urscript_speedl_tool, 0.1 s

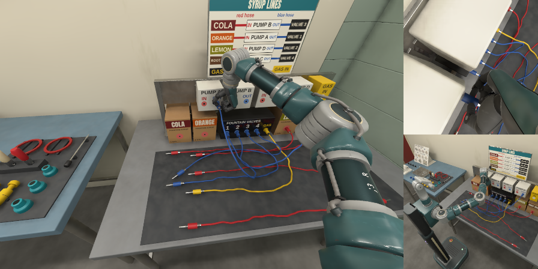R 68 343 581, -63 76 17, 78 62 13, 3, tips 14 34 106, 18 60 109, 6 45 63, -10 43 56, -22 41 51. Base. Head -6 41. Camera 567, 0 66 76, 100 0 0

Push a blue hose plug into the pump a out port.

speedl(in_tool([0.034, 0.000, 0.013, 0.00, 0.00, 0.00]), a=5)
rq_move(255)
set_thumb([0.000, 0.000, 0.000])
set_index([0.000, 0.000, 0.000])
set_middle([0.000, 0.000, 0.000])
set_ring([0.000, 0.000, 0.000])
set_little([0.000, 0.000, 0.000])
set_base([0.000, 0.000, 0.00])
set_head([0.00, 0.00])
